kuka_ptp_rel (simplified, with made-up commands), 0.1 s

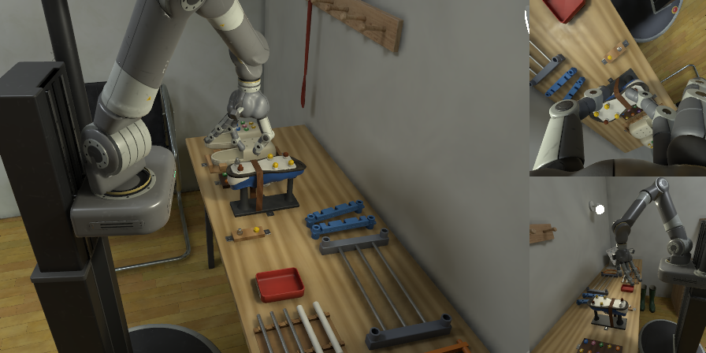R joints 33 25 81 129 -48 61 -99, 365 236 303, 0 0 -100, -87 49 0, 26, tips 0 -26 176, 30 118 163, 0 23 178, -30 118 163. Torso joints 825. Base. Camera 305 -910 937, 8 84 -54, 100 -8 2

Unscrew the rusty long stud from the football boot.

PTP_REL {A1 -1.99, A2 0.32, A3 -1.29, A4 -0.24, A5 -0.77, A6 -0.02, A7 0.61}
GRIP(26.8)
SET_index({index_x 0.0, index_y -1.9, index_z 1.5})
SET_ring({ring_x 0.0, ring_y -1.8, ring_z 1.5})
